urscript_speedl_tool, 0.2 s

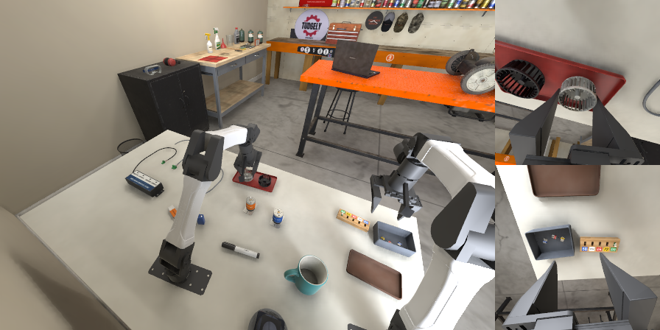R 457 526 354, -2 100 -1, -93 -1 36, 75. L -2 627 641, 11 96 26, -95 3 31, 59. Camera 653, 0 66 75, 100 0 0

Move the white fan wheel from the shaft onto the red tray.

speedl(in_tool([0.000, 0.000, 0.000, 0.00, 0.00, 0.00]), a=5) # right
rq_move(0) # right
speedl(in_tool([0.004, 0.000, 0.018, 0.00, 0.00, 0.00]), a=5) # left
rq_move(89) # left
